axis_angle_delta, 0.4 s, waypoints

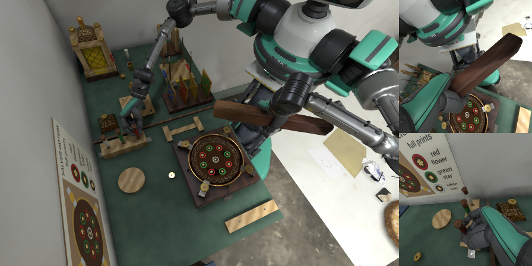R 608 -239 89, 22 74 -63, 87 -44 -22, 0, tips 15 37 124, 23 60 123, 5 38 108, -10 38 59, -21 38 55. L 355 142 287, 23 19 -95, 83 48 29, 0, tips 17 -53 119, 21 -62 125, 4 -55 123, -12 -55 120, -27 -65 109. Base. Camera 755 188 805, -40 -31 -86, -71 70 8

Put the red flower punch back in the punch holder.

right position: 0.0 0.0 0.0; rotation: -0.30 -0.01 0.95 0.6; gripper: 1.9; thumb: -0.3 -1.5 0.0; index: -0.1 1.0 -0.1; middle: 0.0 0.3 0.2; ring: 0.0 0.0 0.0; little: 0.0 0.0 0.1
left position: 0.0 0.0 0.2; rotation: -0.67 -0.13 0.73 0.2; thumb: 0.2 -1.5 -0.9; index: -0.1 1.4 -0.5; middle: 0.0 -0.1 0.0; little: 0.1 0.2 0.0
base: 0.0 0.0 0.0
